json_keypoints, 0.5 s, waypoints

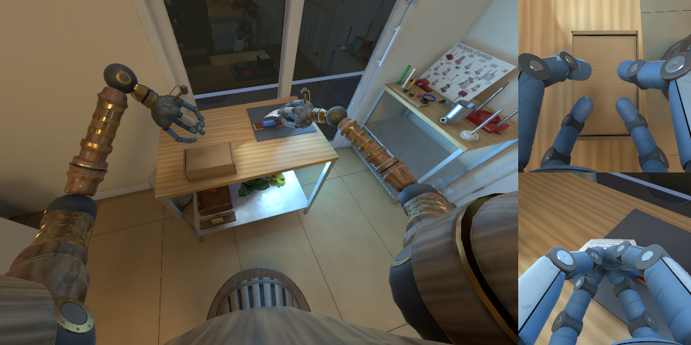R 882 -230 184, 67 65 -36, 30 -68 -67, 1, tips 0 -9 180, 11 1 179, 0 12 179, -11 1 179. L 720 171 249, 4 -57 -82, -66 -63 40, 46, tips 0 33 179, 33 0 179, 0 -33 179, -33 0 179. Base. Camera 110 -10 756, 58 -8 -81, -13 -99 0
{"right": {"points": [800.9, -307.8, 226.4, 878.3, -222.6, 190.8, 884.7, -237.0, 176.6], "thumb": [0.0, -9.3, 179.5], "index": [11.3, 0.7, 178.9], "middle": [0.2, 11.5, 178.6], "ring": [-11.2, 0.9, 178.6]}, "left": {"points": [714.6, 238.8, 347.2, 697.8, 149.7, 261.8, 741.4, 191.5, 235.2], "thumb": [0.0, 32.7, 178.9], "index": [33.1, -0.1, 178.8], "middle": [0.1, -32.9, 179.1], "ring": [-33.1, -0.2, 178.9]}, "base": [0.0, 0.0, 0.000]}

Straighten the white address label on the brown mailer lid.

{"right": {"points": [784.2, -219.9, 239.4, 826.5, -114.5, 199.3, 836.7, -125.5, 186.0], "thumb": [0.0, 1.7, 172.5], "index": [-2.4, 0.4, 171.0], "middle": [0.2, -1.3, 171.0], "ring": [1.6, -0.2, 170.9]}, "left": {"points": [714.2, 242.0, 344.5, 697.5, 152.8, 259.2, 741.0, 194.6, 232.6], "thumb": [0.0, 31.9, 178.5], "index": [33.4, -0.1, 178.9], "middle": [0.1, -33.2, 179.3], "ring": [-33.0, -0.2, 178.9]}}
